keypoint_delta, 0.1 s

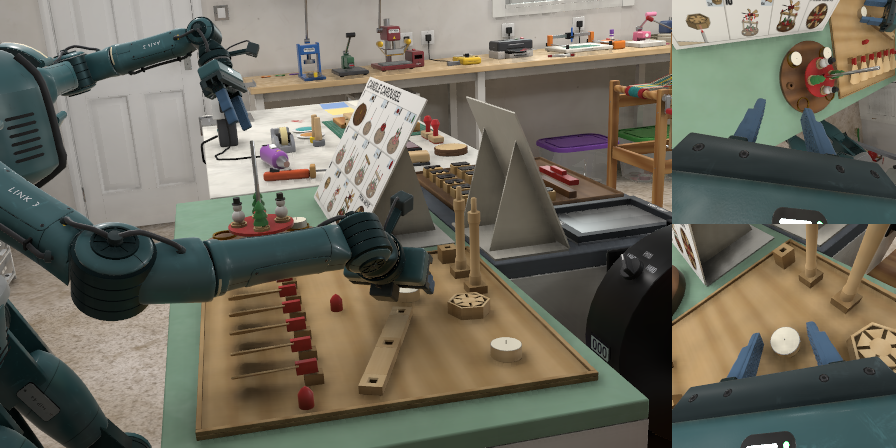R 73 421 1038, 30 59 75, 93 0 -37, 58. L -218 238 1533, 32 82 -47, -32 -37 -87, 48. Base. Camera 450, -2 29 96, 100 8 0

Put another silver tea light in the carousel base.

R500500500530500488470500512 L500500500 B500500500
